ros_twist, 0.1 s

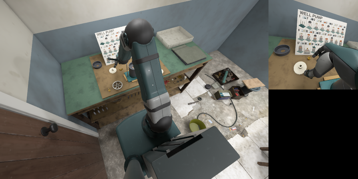R 663 29 139, 25 38 -89, 86 -51 2, 37, tips 15 11 124, 15 83 126, 6 44 75. Base. Head -24 60. Camera 1 145 797, 46 -21 -86, -41 -91 0

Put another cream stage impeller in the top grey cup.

twist: {linear: {x: 0.118, y: 0.073, z: -0.174}, angular: {x: 0.29, y: -0.05, z: -0.20}}
gripper: {position: 0.037}
thumb: {thumb_x: 0.000, thumb_y: 0.000, thumb_z: 0.000}
index: {index_x: 0.000, index_y: 0.000, index_z: 0.000}
middle: {middle_x: 0.000, middle_y: 0.000, middle_z: 0.000}
cmd_vel: {linear: {x: 0.000, y: 0.000}, angular: {z: 0.00}}
head: {pan: 0.00, tilt: 0.00}
